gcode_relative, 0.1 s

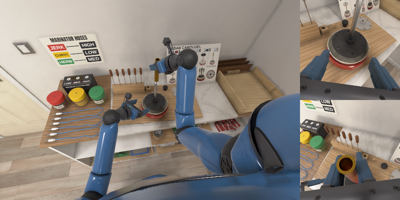R 601 -219 1265, 73 28 -63, 36 -93 -1, 28. L 511 -109 1076, 45 -70 -56, -84 -54 0, 85. Base. Camera 100 -24 1709, 56 -19 -81, -32 -95 0

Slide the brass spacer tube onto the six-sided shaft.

T1 G91 G1 X0.2 Y1.1 Z-0.9 A0.0 B0.0 C0.0 S17.8
